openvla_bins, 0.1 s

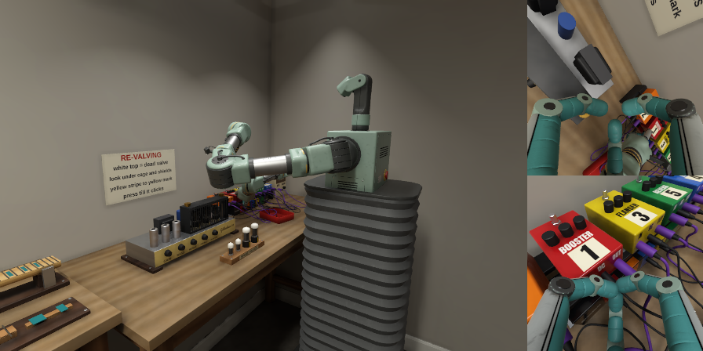R -111 134 1556, -20 39 90, 88 47 0, 0, tips 0 -4 130, 9 5 135, -8 5 135. L -211 3 1236, -48 75 46, -67 -65 36, 20, tips 0 18 133, 16 -9 132, -16 -9 133. Base. Camera 482, 1 -98 -17

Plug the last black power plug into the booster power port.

129 128 128 128 128 128 24 128 128 128 128 128 128 128 128 128 128 128 128 128 128 128 36 128 128 128 128 128 128 128 128 128 128 128 128
